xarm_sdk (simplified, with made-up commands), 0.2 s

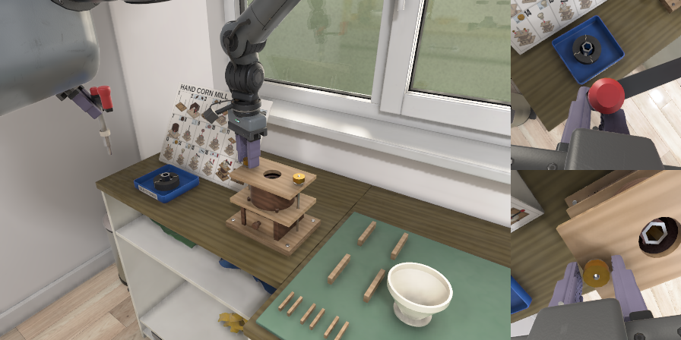R 452 -190 954, 0 0 -100, -60 -80 0, 34. L 453 239 1044, 23 -52 -82, -91 -42 0, 15. Base. Camera -299 -462 1366, 83 28 -49, 30 -95 -3
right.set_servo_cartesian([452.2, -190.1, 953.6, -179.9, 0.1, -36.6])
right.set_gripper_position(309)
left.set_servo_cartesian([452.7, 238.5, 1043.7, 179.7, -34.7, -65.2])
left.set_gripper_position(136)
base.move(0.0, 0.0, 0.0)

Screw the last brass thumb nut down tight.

right.set_servo_cartesian([452.1, -189.9, 953.5, -180.0, 0.1, -36.8])
right.set_gripper_position(26)
left.set_servo_cartesian([452.9, 238.9, 1044.9, 179.7, -34.9, -65.2])
left.set_gripper_position(0)
